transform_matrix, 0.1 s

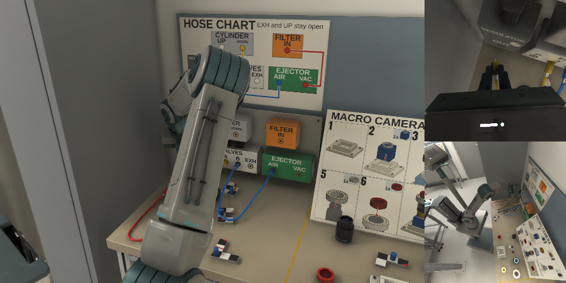R 495 452 935, 32 30 -90, 69 -72 1, 12. Base. Camera -175 -371 1490, 62 65 -43, 71 -70 -4
matrix: 0.645 0.692 0.323 0.495 0.624 -0.722 0.301 0.452 0.441 0.007 -0.897 0.935; gripper: 0.012
base: 0.000 0.000 0.000

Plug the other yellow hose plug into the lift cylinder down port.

matrix: 0.685 0.640 0.349 0.504 0.574 -0.768 0.283 0.426 0.449 0.006 -0.894 0.965; gripper: 0.000
